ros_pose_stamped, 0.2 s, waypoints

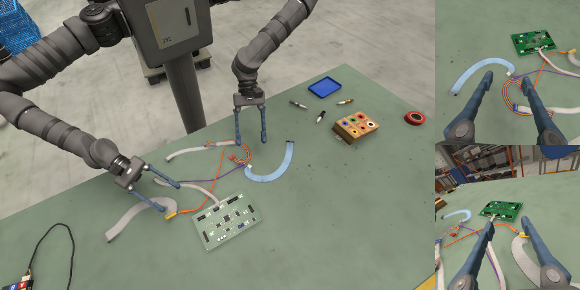R 598 -315 82, 80 47 -38, 46 -88 -12, 66. L 578 17 103, 59 -31 -74, -47 -88 0, 70. Camera 898 -252 692, -51 22 -83, 51 85 -9
right_pose: {position: {x: 0.5981, y: -0.3149, z: 0.0817}, orientation: {x: -0.815, y: -0.166, z: -0.526, w: 0.180}}
right_gripper: {position: 0.0662}
left_pose: {position: {x: 0.5778, y: 0.0168, z: 0.1029}, orientation: {x: 0.906, y: -0.224, z: 0.349, w: 0.087}}
left_gripper: {position: 0.0700}

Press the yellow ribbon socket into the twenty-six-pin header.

right_pose: {position: {x: 0.5928, y: -0.3274, z: 0.0708}, orientation: {x: -0.823, y: -0.145, z: -0.541, w: 0.090}}
left_pose: {position: {x: 0.5778, y: 0.0168, z: 0.1027}, orientation: {x: 0.906, y: -0.224, z: 0.349, w: 0.087}}
